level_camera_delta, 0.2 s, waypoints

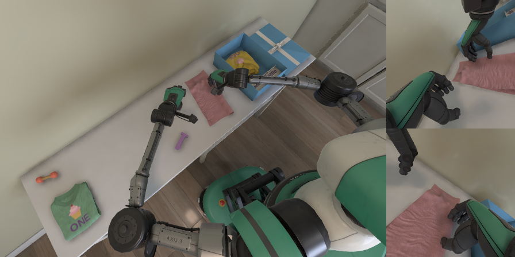R 111 728 470, 1 100 1, -52 -1 86, 45, tips 15 17 124, 21 76 125, 4 77 125, -12 77 122, -27 79 109. L -51 699 384, 7 96 28, -20 29 -93, 42, tips 15 -18 125, 21 -75 125, 4 -76 125, -13 -76 122, -27 -78 109. Base. Camera 759, 1 94 34, 100 -1 0

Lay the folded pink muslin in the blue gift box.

R501506499500501500501t500500500i500500500m500500500r500500500l500500500 L507498493491491501501t500500500i500500500m500500500r500499500l500500500 B500500500
